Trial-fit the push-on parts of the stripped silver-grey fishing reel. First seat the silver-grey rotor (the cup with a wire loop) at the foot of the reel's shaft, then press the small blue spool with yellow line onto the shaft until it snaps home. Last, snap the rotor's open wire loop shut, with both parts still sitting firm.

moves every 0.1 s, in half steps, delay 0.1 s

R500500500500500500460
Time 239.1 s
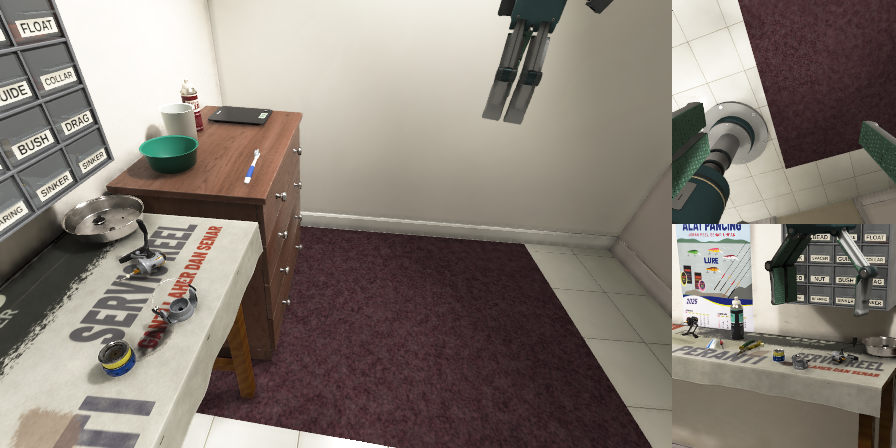C537 R580546404500600500540500592164e647390286

R489504497500498500460
R470508495500494500460
R445514492499488501500
R421520488497482503460
R405524486499480504460
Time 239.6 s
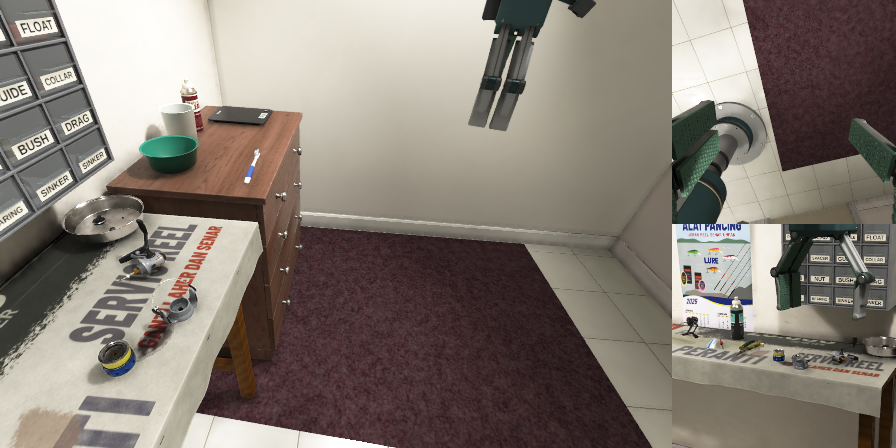C537 R569549403500600499531501595125e642391290

R398524485497478506480
R398526485497476506500
R397526486497478506500
R397526486497478506500
R400526486497478506500
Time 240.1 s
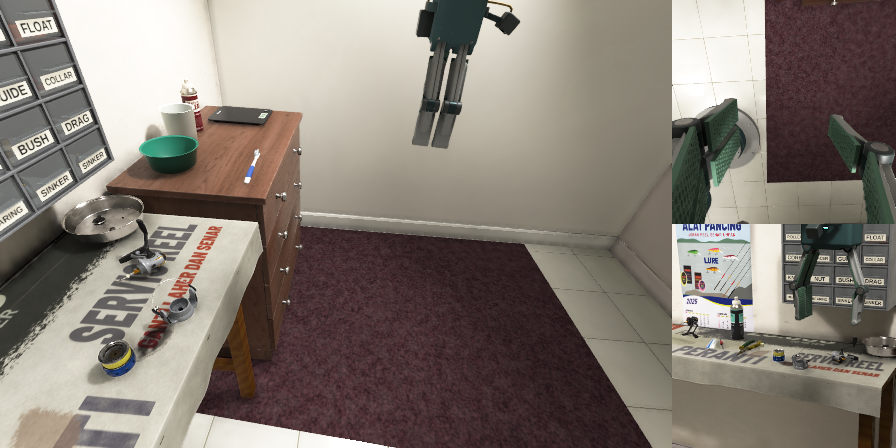C537 R541557399498600498511503599105e628396300

R398526485497478508500
R397526486497478508500
R397526486497478506500
R397526486497478506500
R398524485499478507500
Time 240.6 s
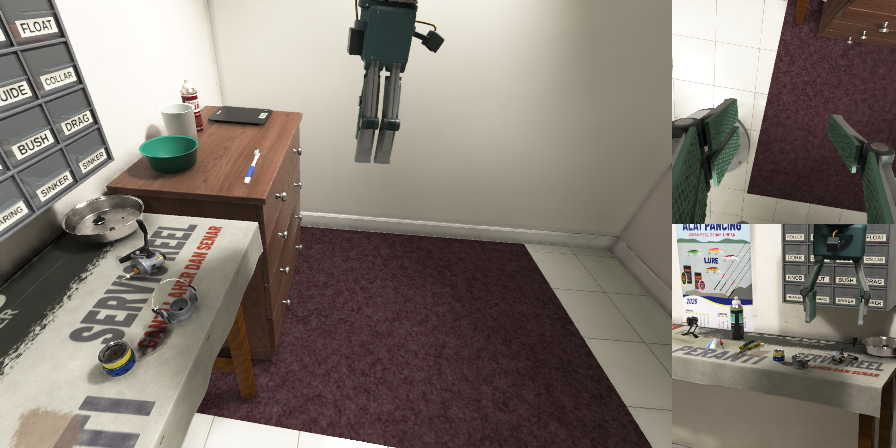C537 R513564394497600495489505599105e611403308

R398526485499478507500
R397526486497478506500
R397526486496476507500
R398526485497478508500
R397526486499478507500
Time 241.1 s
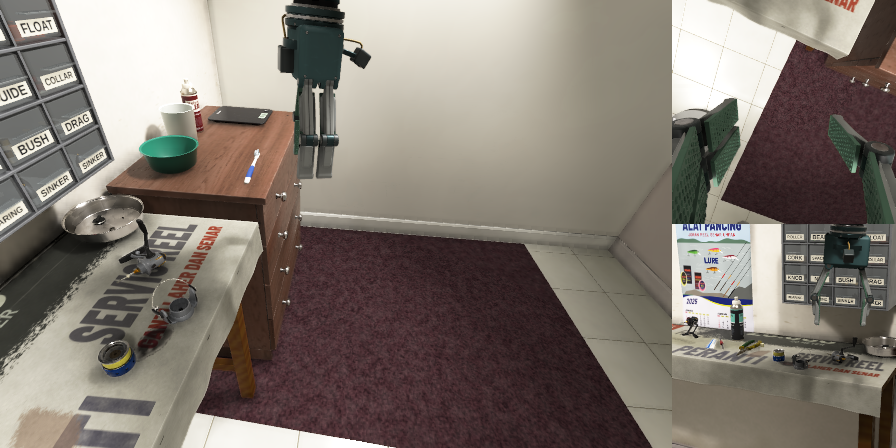C537 R485571390495600491468507594105e594414314

R395526488499478507500
R397526486499478507500
R400524486499478507500
R397526486499478507500
R397526486499478507500
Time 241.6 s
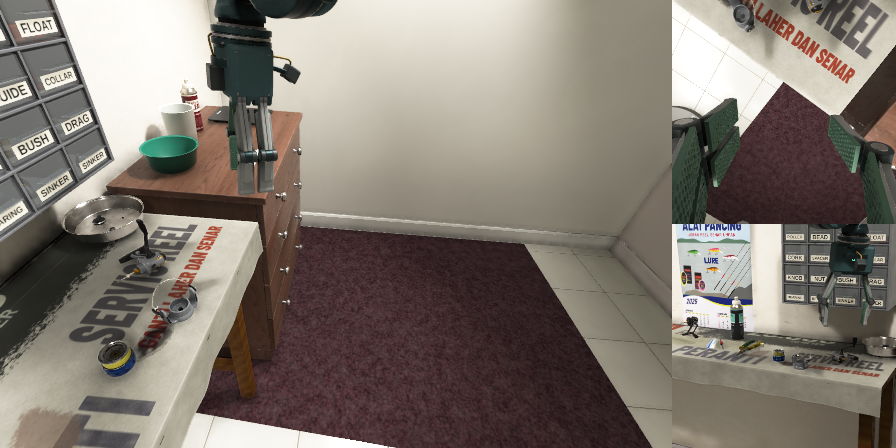C537 R457578386494599488448507585105e576427318

R397526486499478507500
R400526486499478507500
R398526485499478507500
R397526486499478507500
R397526486499478507500
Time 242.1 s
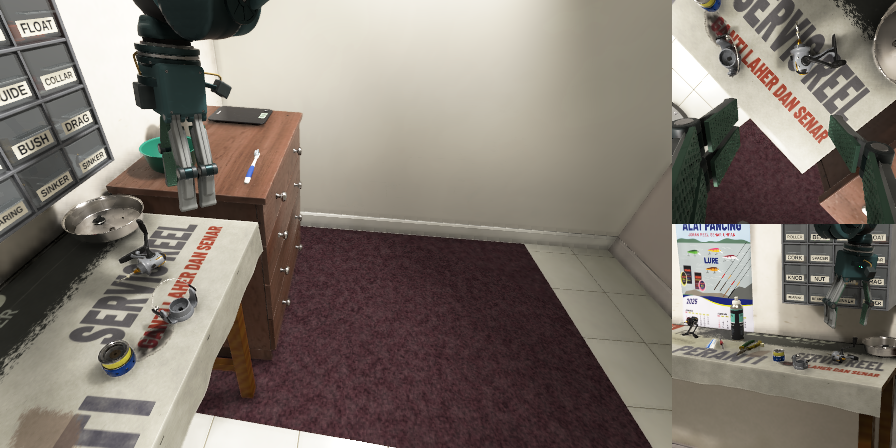C537 R428585382495599485431507572105e558446320

R405532486499480507500
R415538488499482507500
R436554487499488507500
R463572485500494506500
R485570490
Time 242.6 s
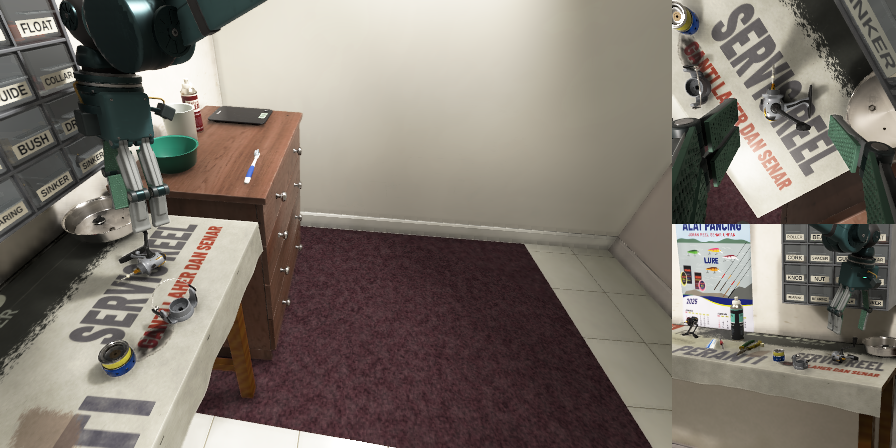C537 R409599378495598483421507561105e544466322

R493552493
R499528496
hold
hold
hold
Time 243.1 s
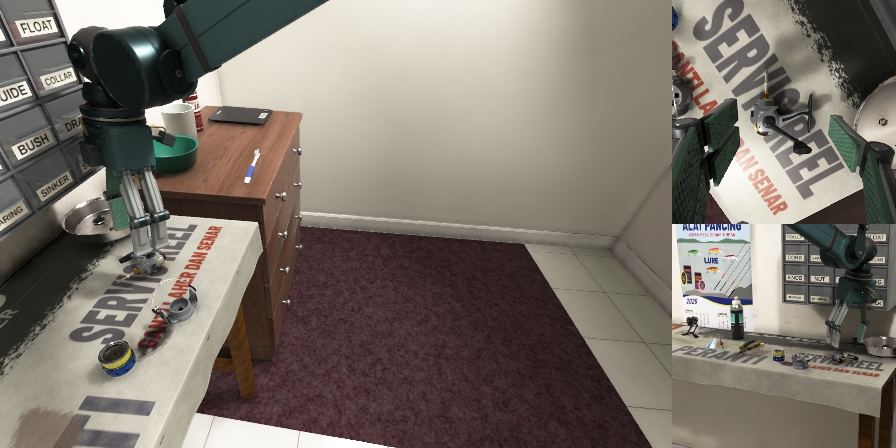C537 R408606376494598483421505561105e543469322

hold
R503508500
R504518499
R503530497500502500500
R501538496
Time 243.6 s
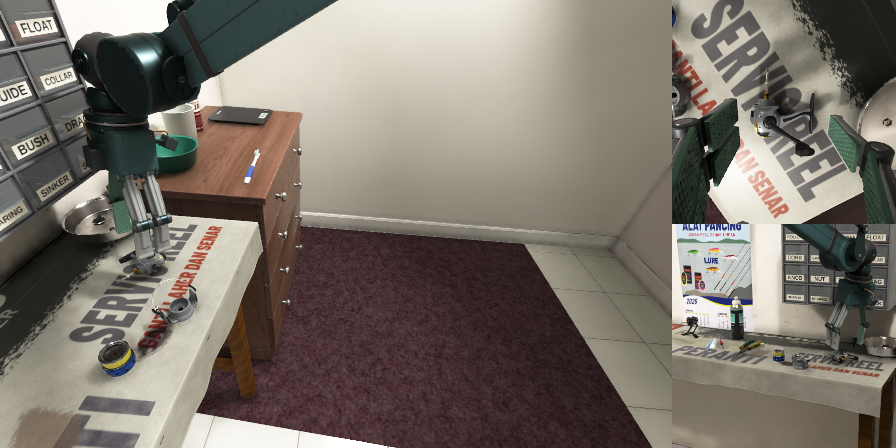C537 R409610376493598483421505561105e542470322

R500546494
R499544493
R497532494
R499520496
R500510497
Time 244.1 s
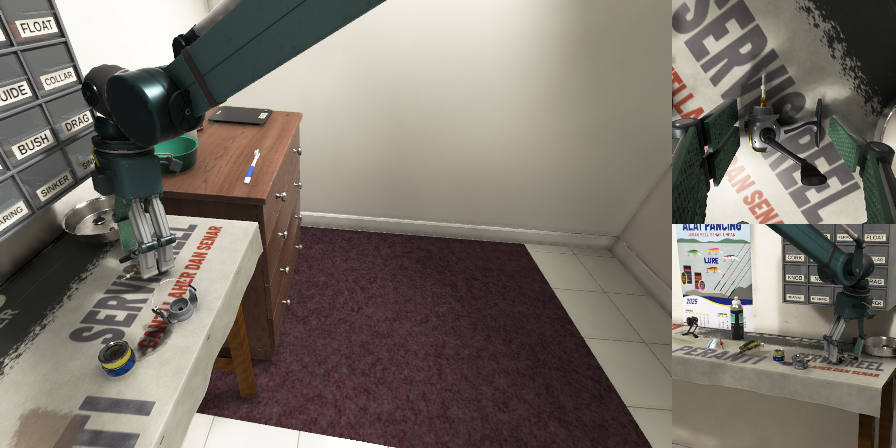C537 R408620375493598483421505562105e540475323

R500504500
hold
hold
R500498500500500500476
hold
hold
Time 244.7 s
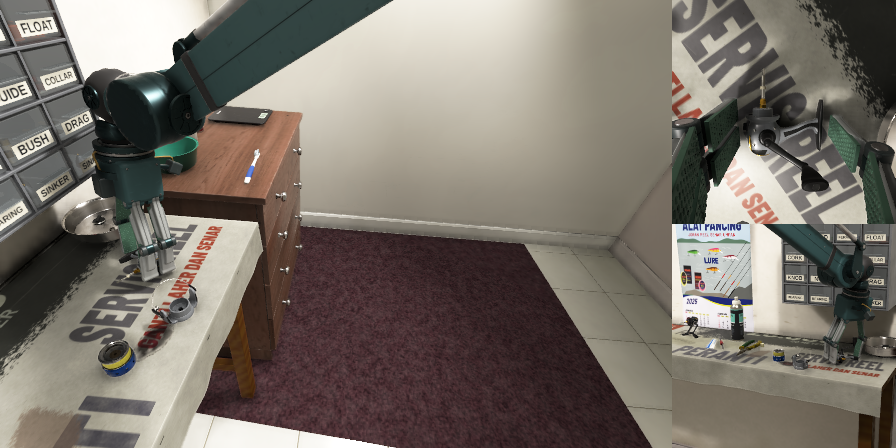C537 R408620375493598483421505562105e540475323

hold
hold
hold
R501500499500500500493
hold
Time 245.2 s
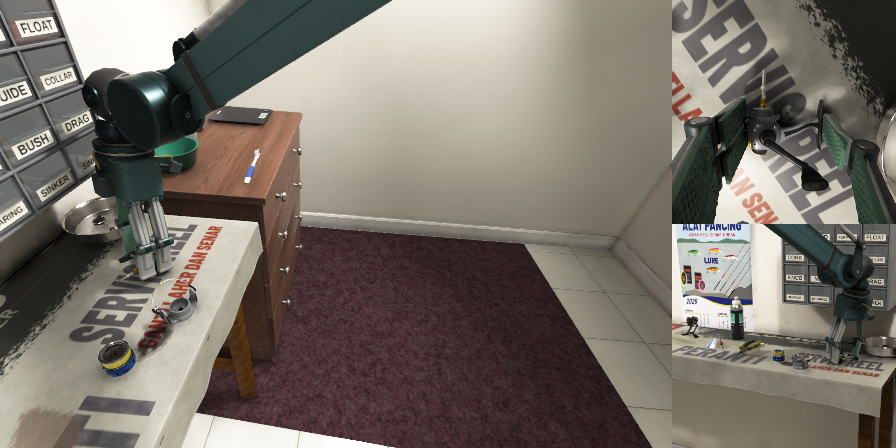C537 R408620375493598483421505562087e540475323

hold
hold
R500496500
R503490503500498500500
R513484504500490500500
R523484506500482500500
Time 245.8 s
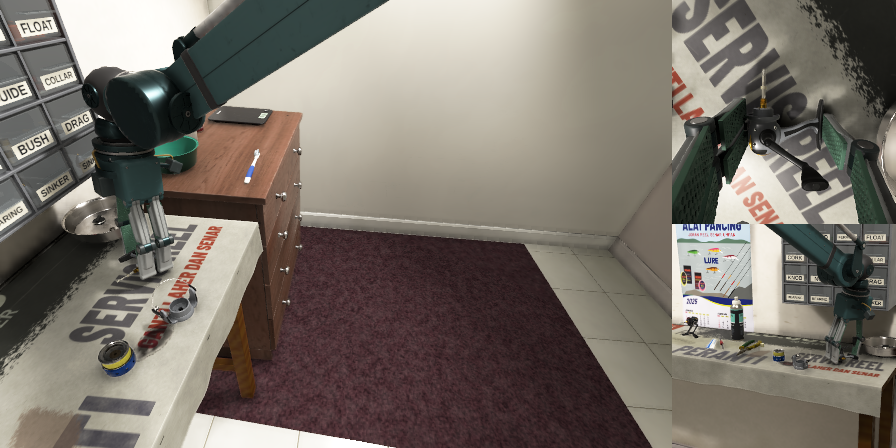C537 R409619375494598483420505560087e541473323

R534490509500476500500
R542496512500470500500
R545498512499470499500
R539502512499472499500
R528510509500480497500
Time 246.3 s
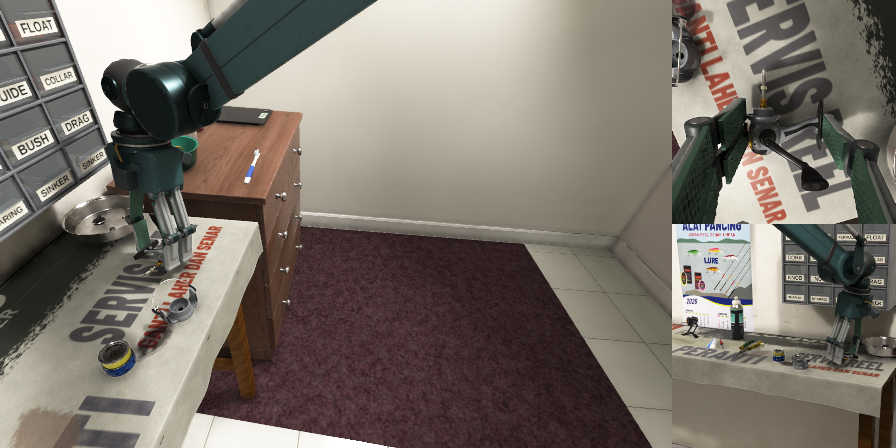C537 R419617377497598482408504539087e545468325

R517514506500488497500
R506512503
R501508501
R499504499
hold
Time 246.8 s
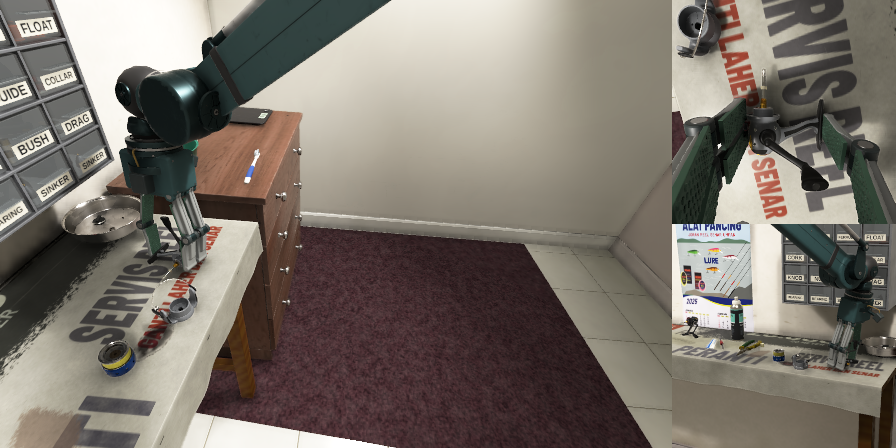C537 R423620379499598482405505531087e544470325

hold
hold
R500502500500500500516
hold
hold
hold
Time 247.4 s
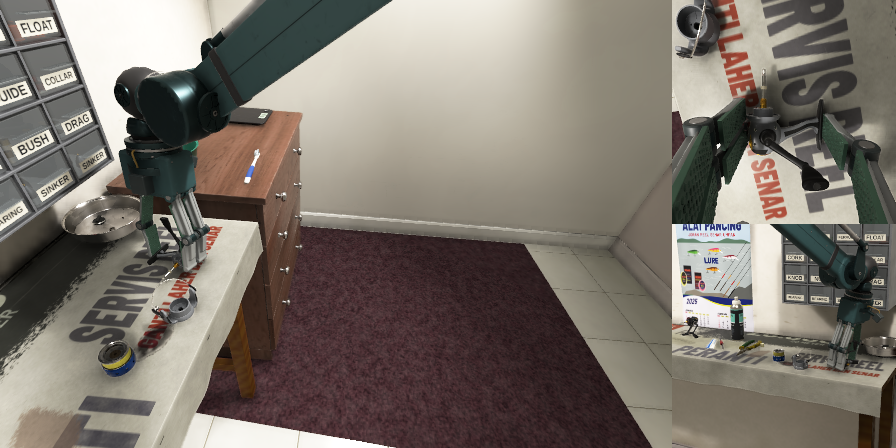C537 R422621378499598482405505531104e544470325

hold
hold
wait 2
R500498500504500499500
R500498497511498497500
R499500496518498493500
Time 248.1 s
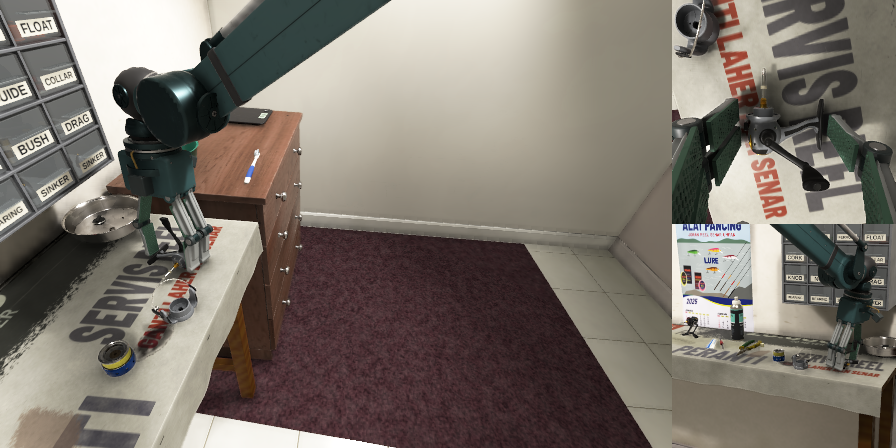C537 R422620378500599485405505531103e544469324

R500500497526498489500
R499500496530498488500
R497498494533498488500
R497498497533498488500
R499498496533498488500
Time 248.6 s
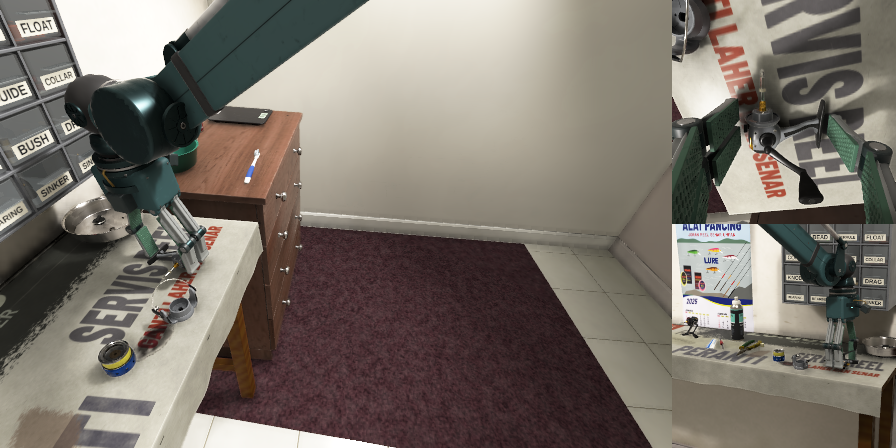C537 R422620377511599511405507530103e540468314

R499498496533498488500
R499498496534498486500
R499498496533498488500
R497498494530498488500
R499498496524498490500
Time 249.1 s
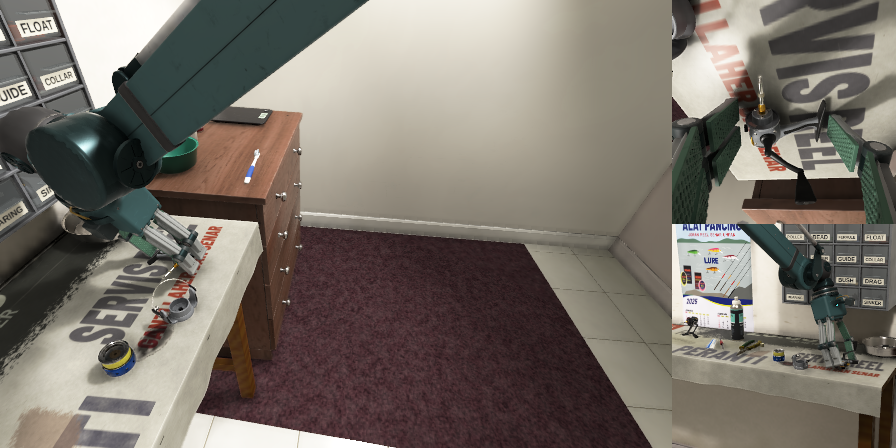C537 R421620376520590539405508531103e534471304

R499500499516500493500
R500498500509500497500
hold
hold
R500502500
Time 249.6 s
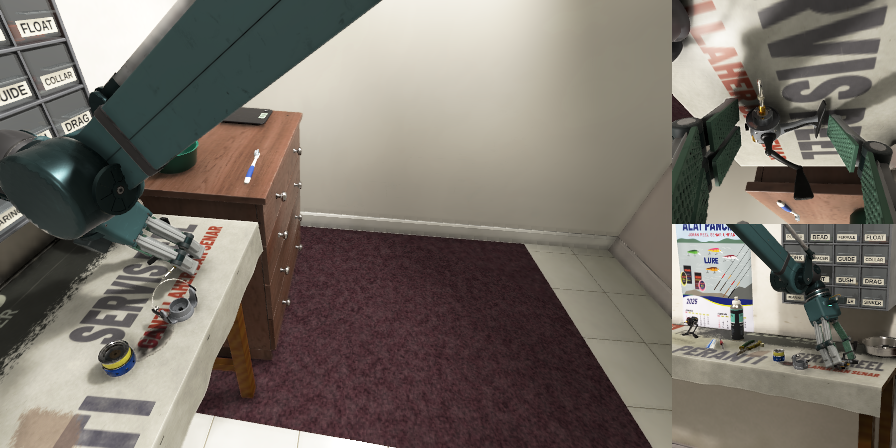C537 R421620376522586546405508531103e533472301

hold
hold
R500498500500500500478
hold
R500500500
hold
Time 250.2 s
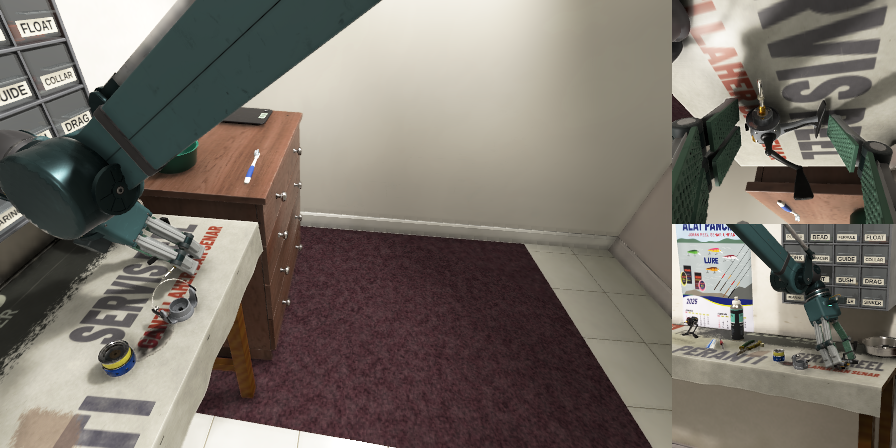C537 R421619376522586545405508531103e533472301

hold
hold
hold
hold
R500500500500500500492
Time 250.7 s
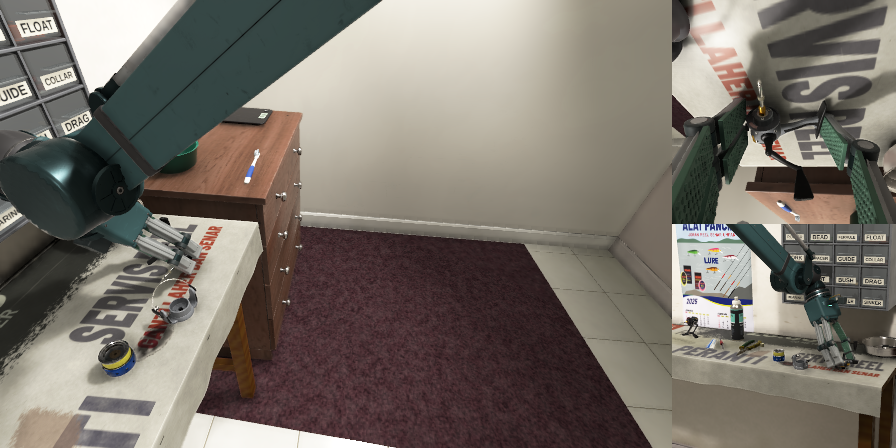C537 R421620376522586545405508531087e533472301

hold
hold
R501494501496500501500
R501486501493502504500
R500480503486506508500
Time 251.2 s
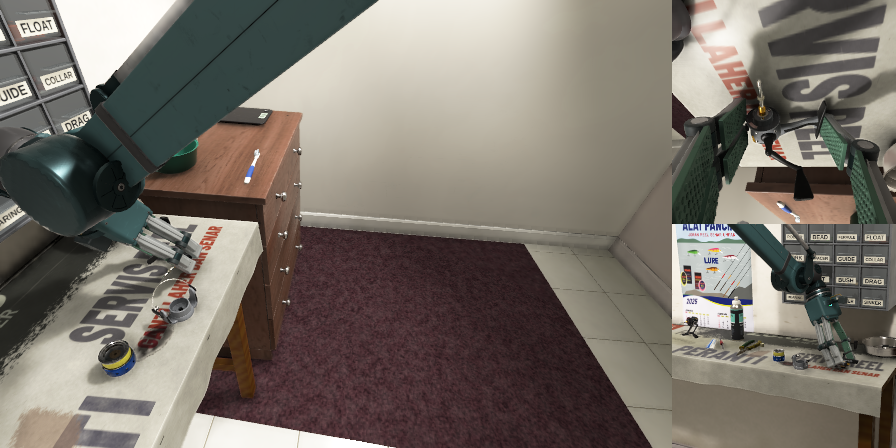C537 R421618376522588543405508531087e534471302

R496480501480508514500
R496484504473510518500
R499488504470510521500
R499494504467510521500
R499494504469510519500
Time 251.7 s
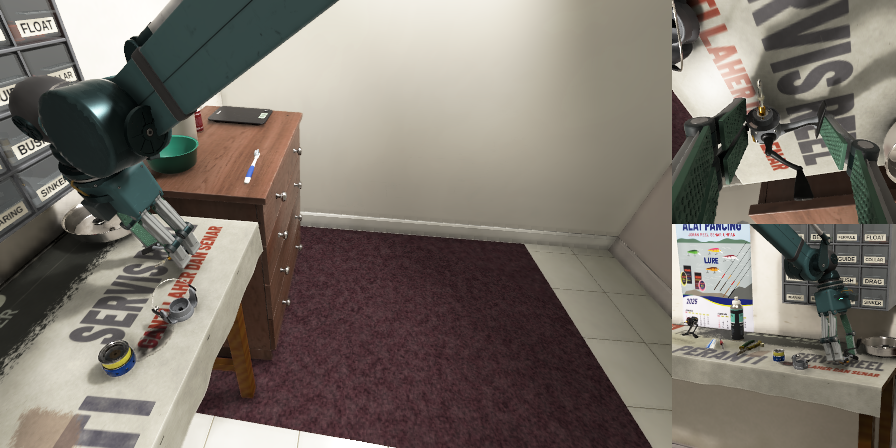C537 R421615377510597520408502539087e540463310

R497494506469510519500
R497494506469512522500
R499496504469512522500
R499494504469510519500
R499494504469510519500
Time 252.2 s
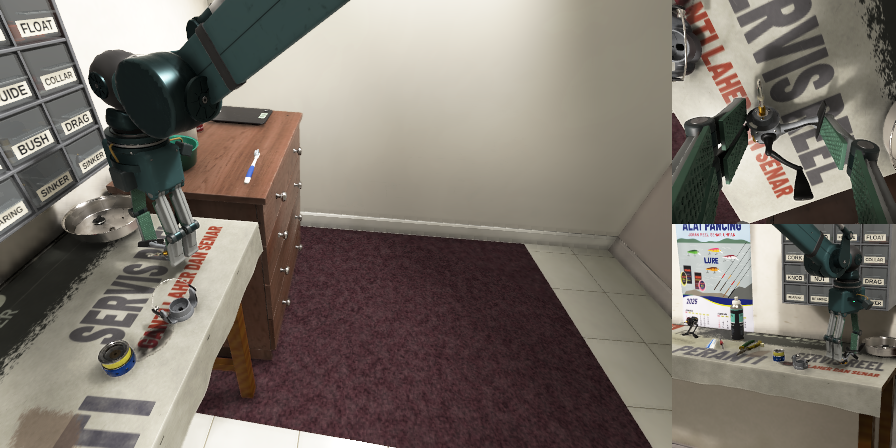C537 R420613378493599492413497548087e547460320

R499494504469512519500
R499494504469512522500
R499496504467510521500
R499498504469510519500
R499500504469510519500
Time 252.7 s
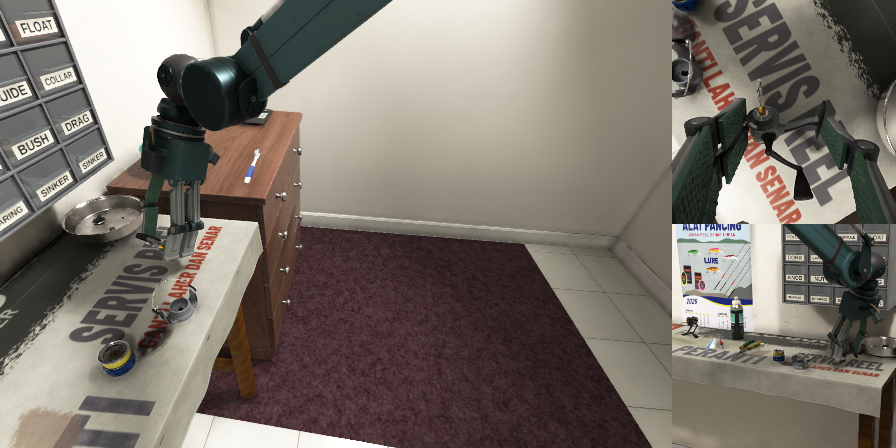C537 R419612379473590467419497558087e553461331

R499500504469510519500
R499502504467510521500
R499504501467510521500
R499504504469512519500
R497508503470510518500
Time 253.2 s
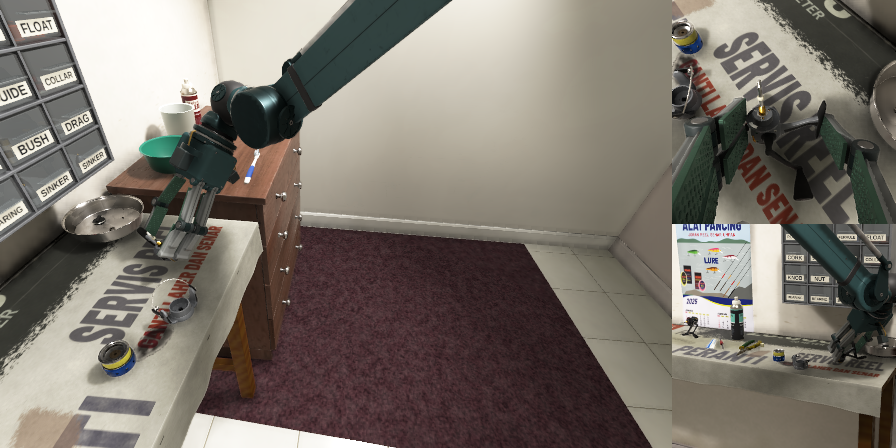C537 R419613380453571448426500568087e556468342

R499510501472508520500
R499510501477508517500
R500506503484506510500
hold
R500502500497498500500
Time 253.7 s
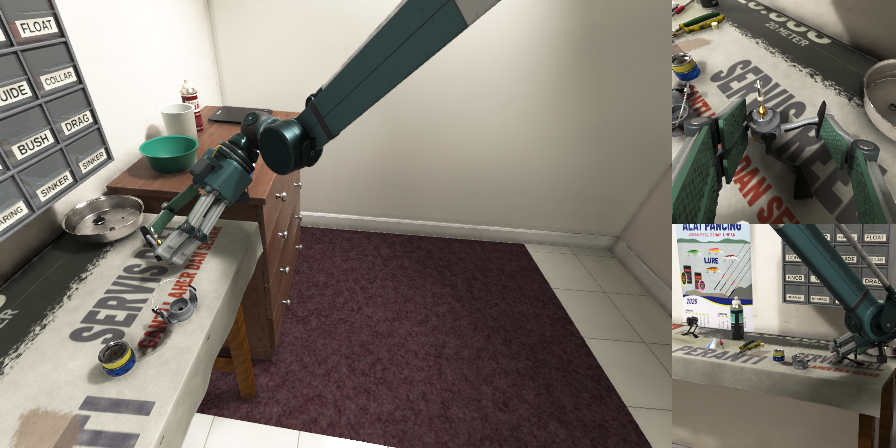C537 R418615380442555440430504572087e556476348

hold
R500500500500500500500
hold
R500504500
R499508499500498497500
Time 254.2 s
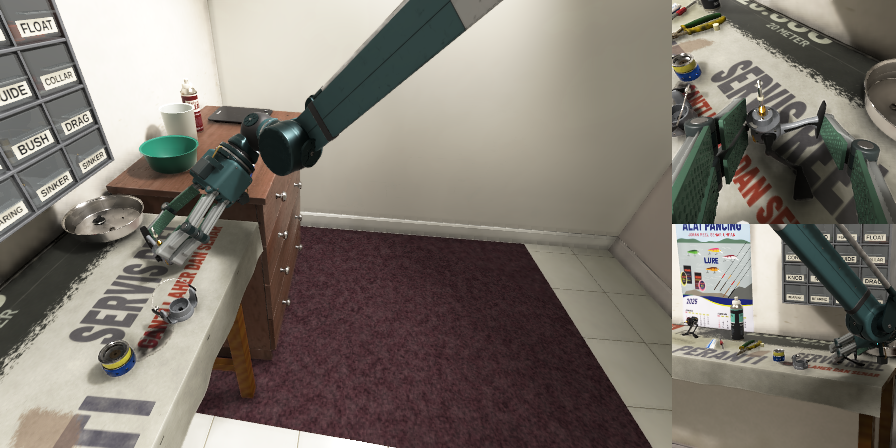C537 R418615380442555440430504571087e556476348

R499510499
R500510500500500500500
R501508501
R500506500
hold
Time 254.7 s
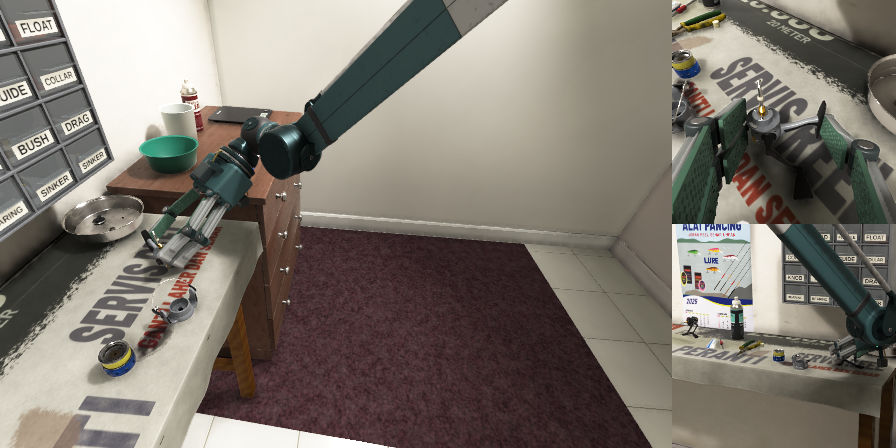C537 R418617380442555439430505571087e555478349

R500500500
hold
hold
hold
hold
hold
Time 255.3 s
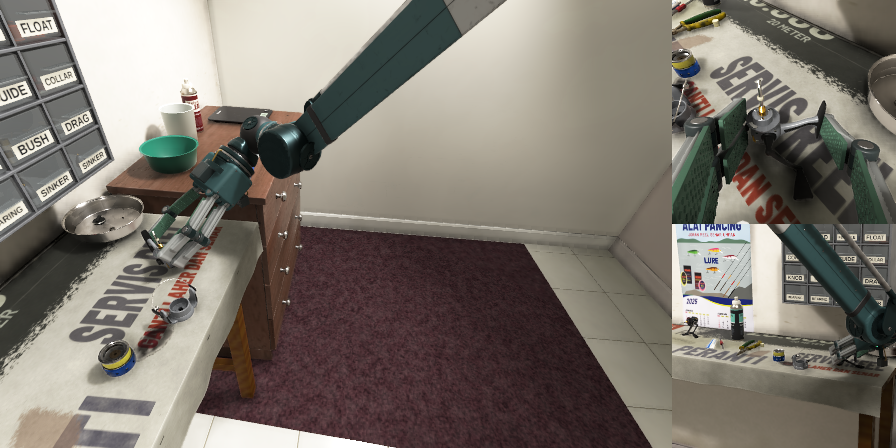C537 R418617380443555439430505571087e555478348

R500500500500500500521
hold
hold
hold
hold
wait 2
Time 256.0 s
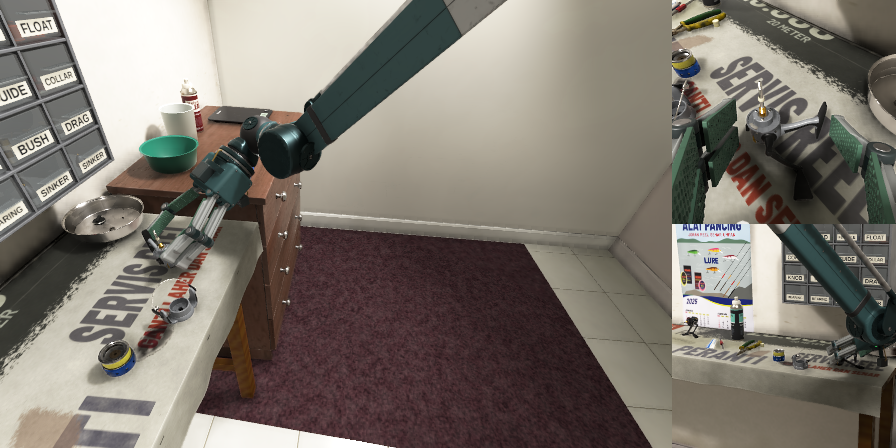C537 R418617380443555439430505571108e555478348

hold
R504488504
R511474511
R520456520
R524446524500502497484
R522452514501508493500
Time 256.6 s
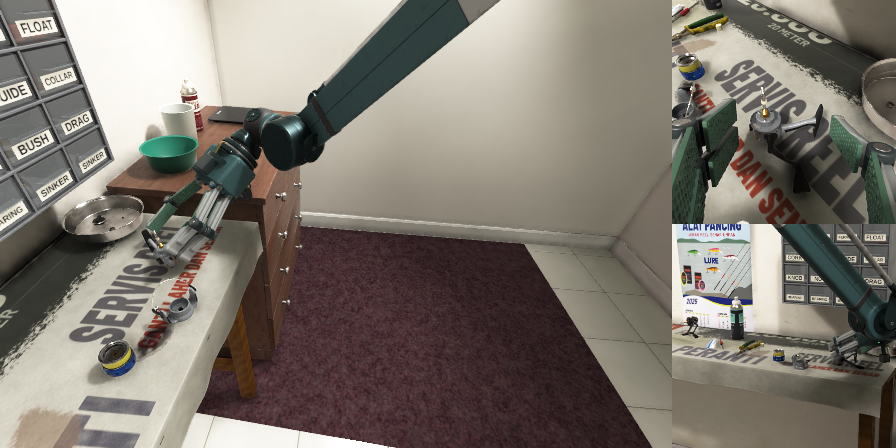C537 R421610383443555440430505571108e559471349

R518470499503516489500
R513486485503522483500
R510496476504526479500
R507500470506526477500
R507500470506526477500
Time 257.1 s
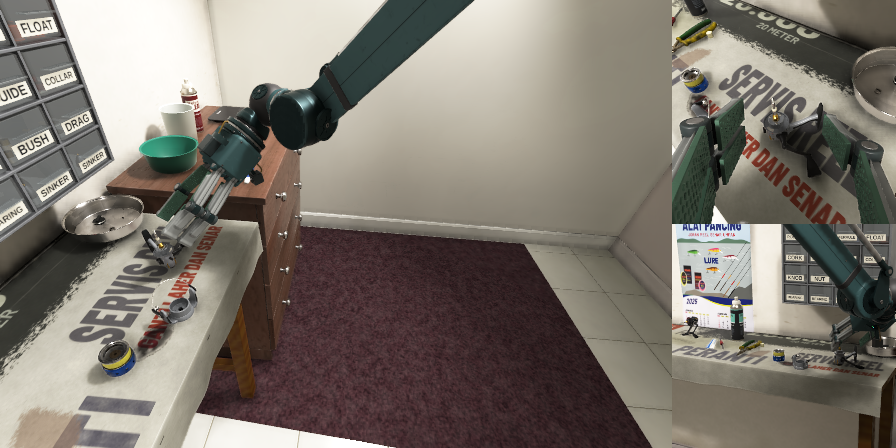C537 R426604381441565452445512583092e564455340

R509500472506526477500
R509498472506526477500
R507500470504528476500
R507500473504528476500
R509500472506526477500
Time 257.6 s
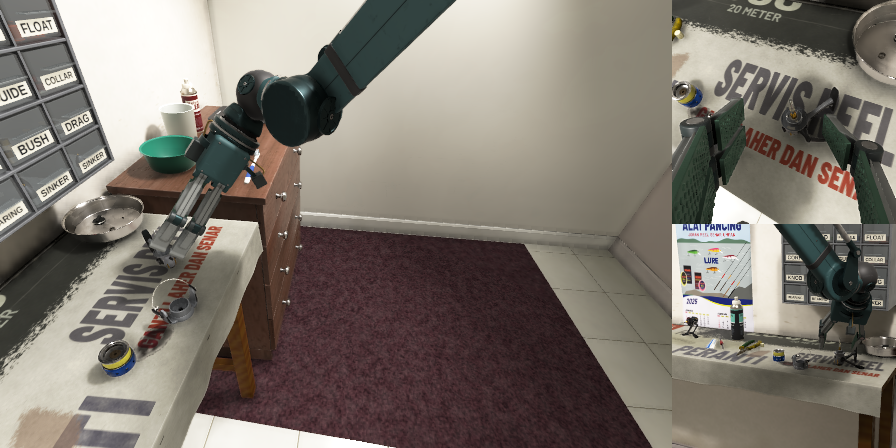C537 R428604373447579470472518594092e565443327

R509500472506526477500
R507502470506526477500
R507500470504526476500
R509500469504526476500
R510500465506526477500
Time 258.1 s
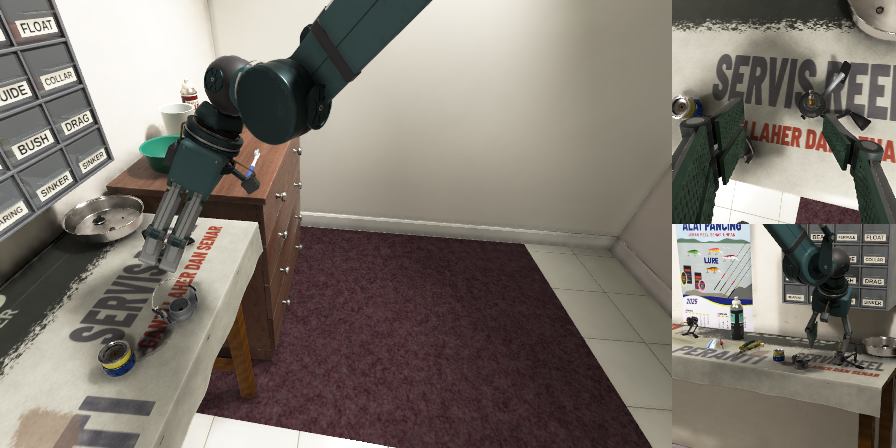C537 R430604365459590485501516599092e564436315

R512498461506528477500
R512500458504528476500
R513502456504526476500
R513500456506526477500
R513500456506526477500
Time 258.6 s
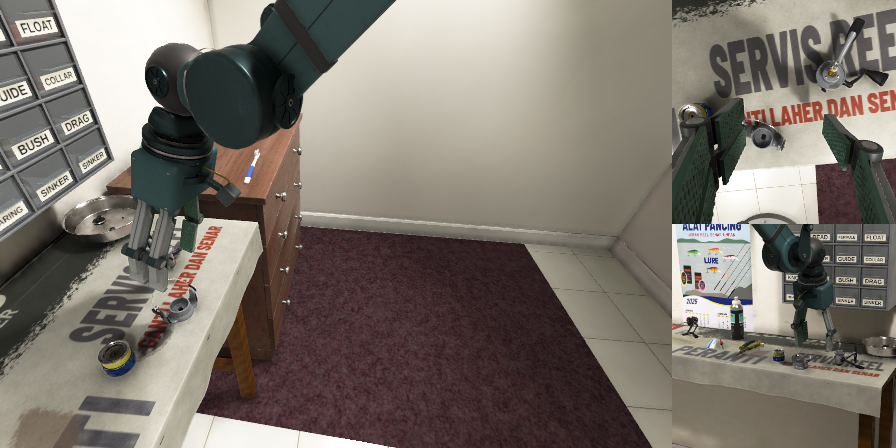C537 R434604354477597498529509595092e562434304

R512500458503524477500
R507500468503518483500
R504500479500512489500
R504502490500506494500
hold
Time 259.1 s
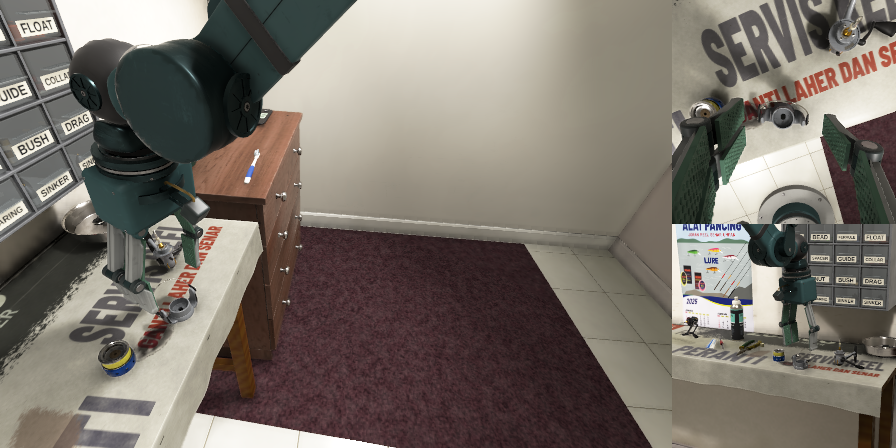C537 R436604345492600504547500588092e559434299

hold
R499500501
hold
hold
R500512500
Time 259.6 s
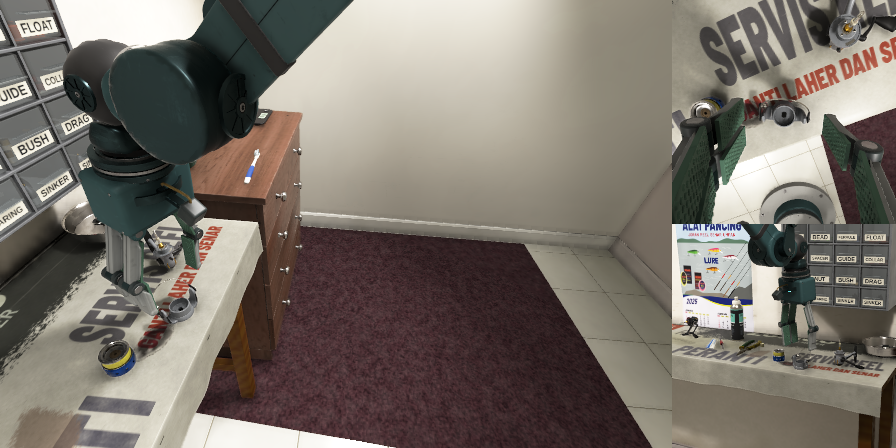C537 R436604345492600504547500588092e559435299

R500526500
R496542501499502499500
R496548501
R496544501
R499528501
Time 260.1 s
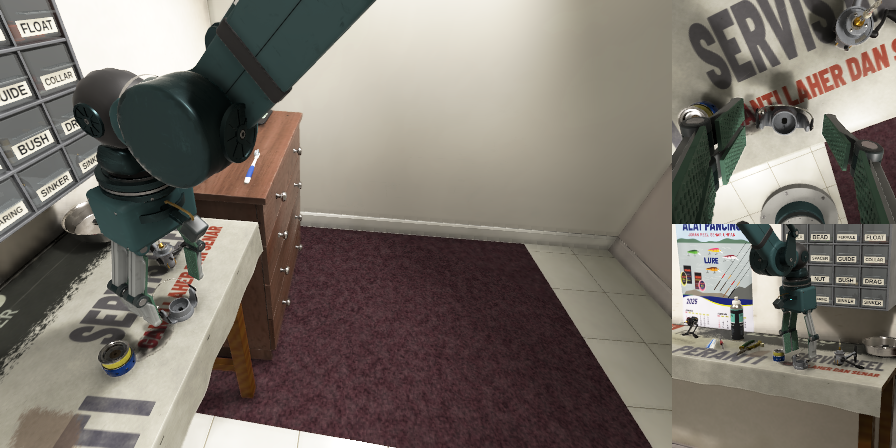C537 R435614345493600504547500588092e553441301

R499514501
hold
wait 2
R500500500500500500472
hold
hold
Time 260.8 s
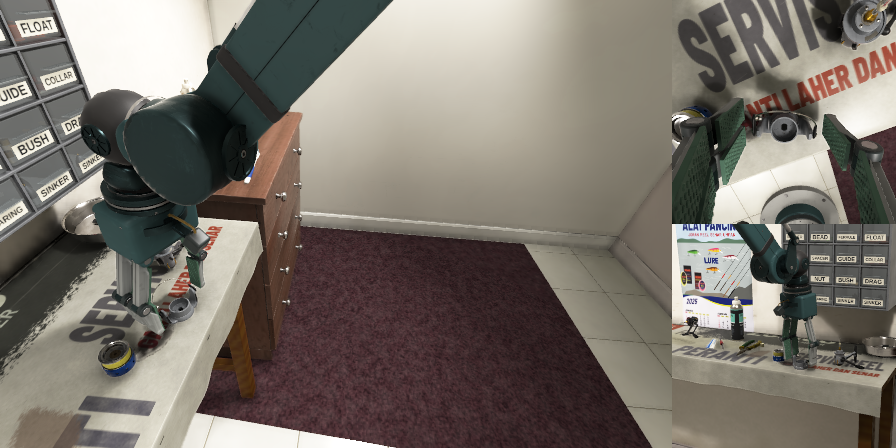C537 R435617345493600504547500588092e553442301

hold
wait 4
R500500500500500500492
hold
hold
hold
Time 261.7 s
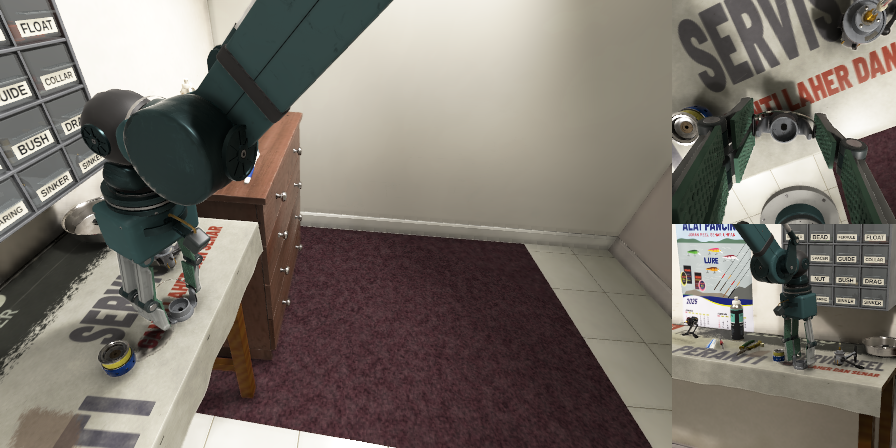C537 R435616345493600504547500588070e553442301

hold
hold
hold
R500488500
R499474501
R497462503500494500500
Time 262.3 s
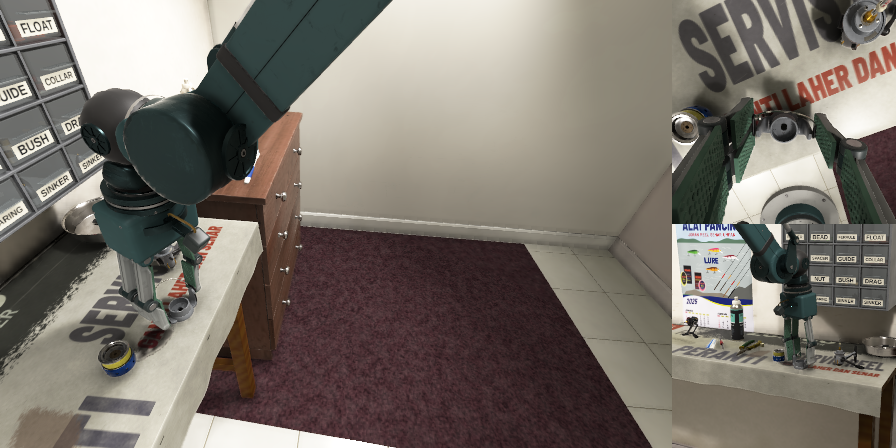C537 R435615346493600504547500588070e554441301

R494456506500486500500
R489458511499476499500
R484466515499468499500
R484470518499464499500
R484470518499464499500
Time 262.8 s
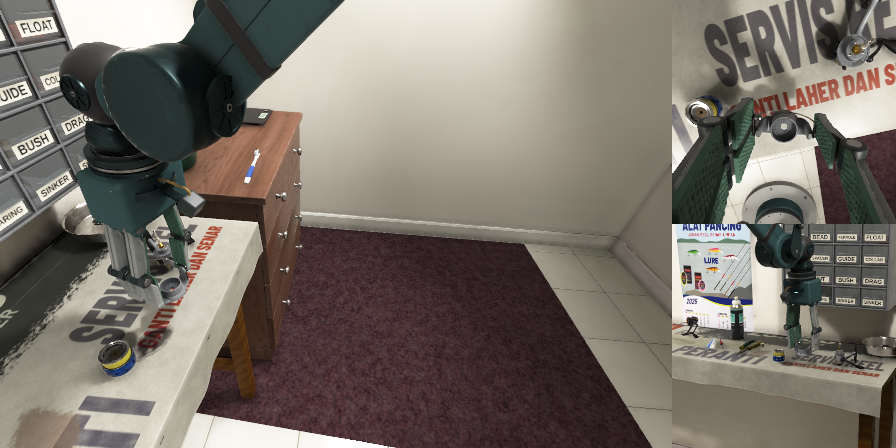C537 R432604348494600501528500596070e556438302

R481470518499464499500
R483470517500464497500
R483470517500464497500
R483472517499464499500
R483472517499464499500
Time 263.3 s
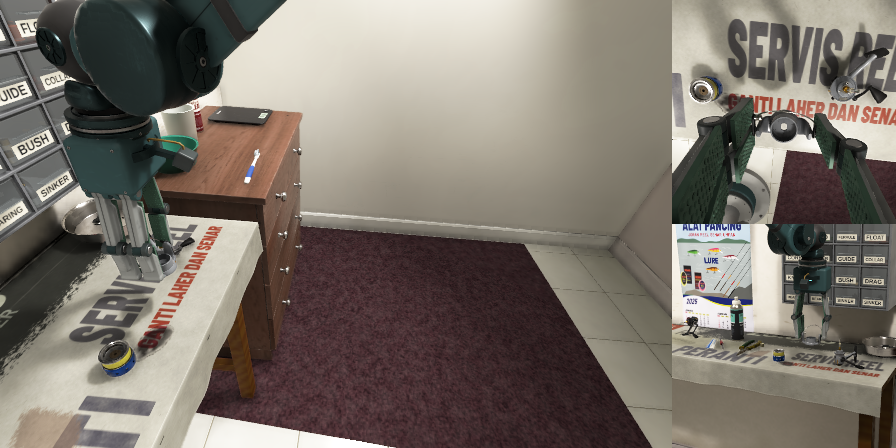C537 R428595353497600498493502600070e556440304

R483470517500464500500
R481472518500464500500
R480476520499464499500
R479486521499464499500
R477492525499464499500
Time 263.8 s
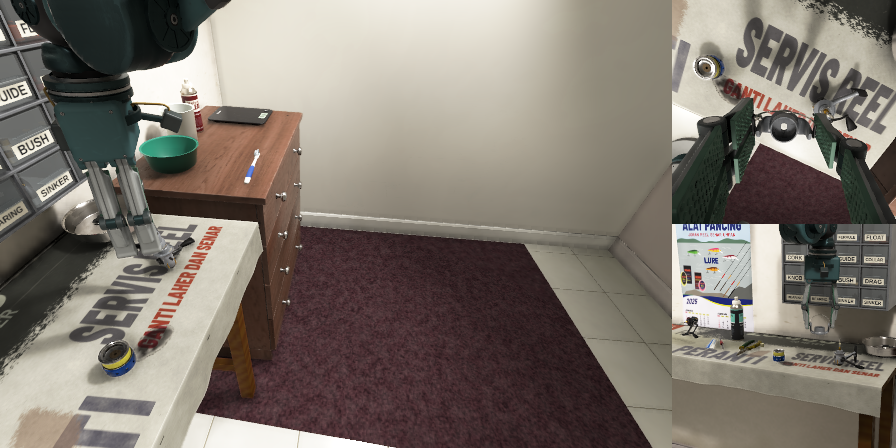C537 R422588358500600496458504591070e553443306

R474498528500464497500
R473500527500464497500
R471500525500464500500
R476500524500466500500
R481502518500474500500
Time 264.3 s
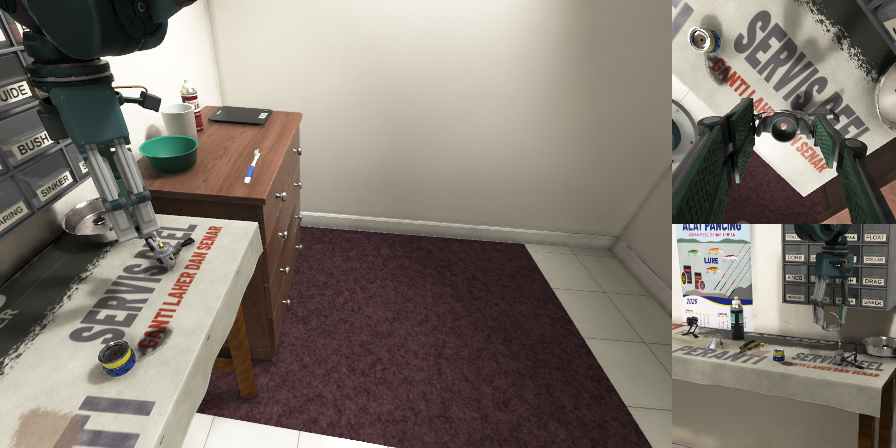C537 R415587366505600495430507571070e547453310

R487502513500482500500
hold
R499498501
R500498500501500501500
hold
